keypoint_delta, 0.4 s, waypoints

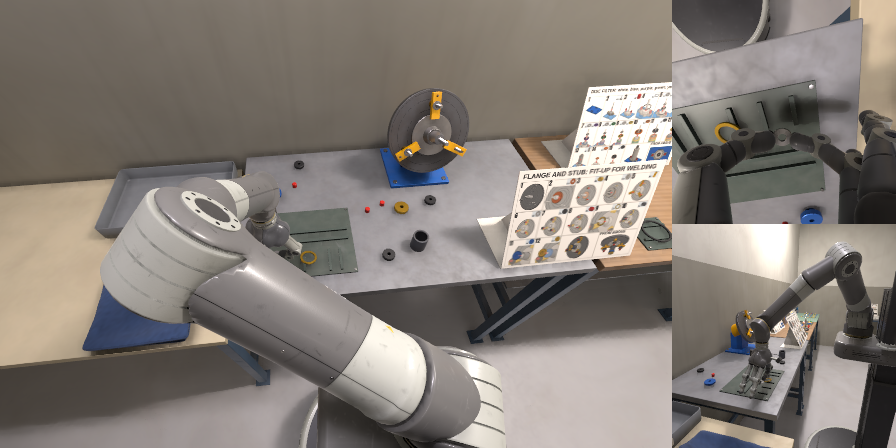R -177 779 458, -1 100 3, -99 -1 14, 16, tips 0 -23 158, 30 104 172, 0 17 160, -30 102 173. Base. Head 0 54. Camera 1694, 0 81 59, 100 0 0

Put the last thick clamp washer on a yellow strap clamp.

R586465515482497528513495534t500505498i500496503m500492496r500496502 B500500500
